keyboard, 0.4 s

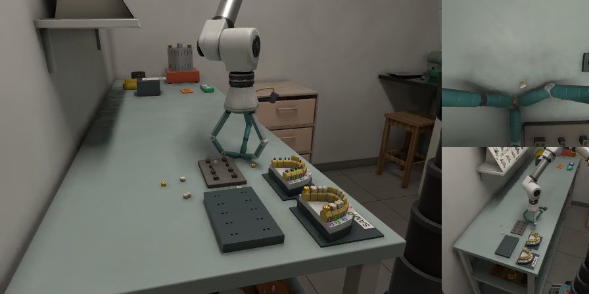R 49 330 736, 1 100 0, -32 0 -95, 9, tips 0 -11 167, 10 6 167, -10 6 167. Base. Camera 311, 0 36 93, 100 1 0

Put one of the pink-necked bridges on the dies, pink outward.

> d1 r15 s1 x9 index 0 -1 -1
